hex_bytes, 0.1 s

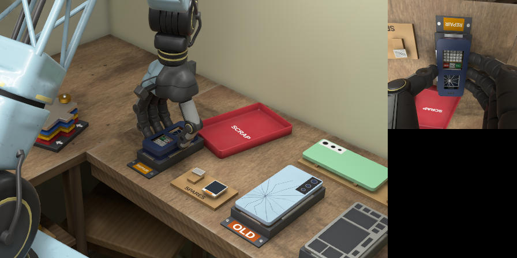R -36 751 1170, -2 100 1, -73 -2 69, 49, tips 0 -37 175, 30 35 178, 0 35 178, -30 35 178. Camera 806, 1 53 85, 100 -2 0

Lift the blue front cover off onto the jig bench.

7FF8097EB800800800C65800800800800800800800800800800800800
